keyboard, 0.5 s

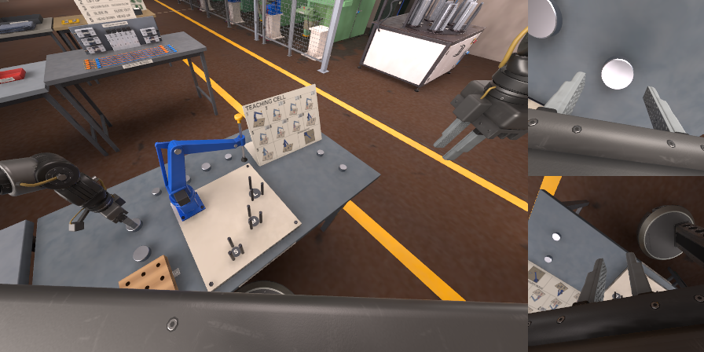R 401 269 283, 0 100 0, -7 0 -100, 28. L -523 628 275, 0 100 0, -87 0 50, 80. Base. Head 2 52. Camera 672, 0 79 61, 100 0 0

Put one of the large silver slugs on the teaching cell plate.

L> a2 f41 w2
